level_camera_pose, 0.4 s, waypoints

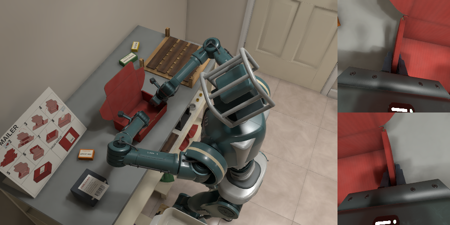R -91 1338 1116, -41 86 32, 55 -6 84, 12. L -227 1338 915, -47 85 24, 56 7 83, 12. Base. Camera 1365, 0 79 61, 100 0 0
R477835529459586532555494584012 L443834479453585524556507583012 B500500500

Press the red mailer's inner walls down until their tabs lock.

R477838530459585534555493583015 L443838478452584524555508583010
